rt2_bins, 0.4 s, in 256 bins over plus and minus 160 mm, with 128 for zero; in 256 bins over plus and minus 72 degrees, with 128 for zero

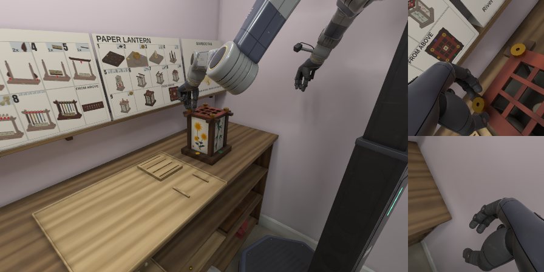R 303 -198 328, 0 0 -100, 83 -56 0, 34, tips 15 23 125, 24 71 126, 6 71 125, -10 40 67, -21 39 60. L 522 265 235, 0 -1 -100, -100 3 0, 34, tips 15 -22 124, 23 -72 125, 6 -71 125, -10 -41 65, -22 -39 59. Base. Camera -256 693 498, 76 -49 -41, -53 -85 3

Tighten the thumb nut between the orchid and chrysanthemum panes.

0 128 128 128 128 128 128 165 128 128 128 128 128 128 128 128 128 128 128 128 128 128 128 128 128 128 128 128 205 165 128 128 128 128 128 128 128 128 128 128 129 128 128 128 128 128 128 128
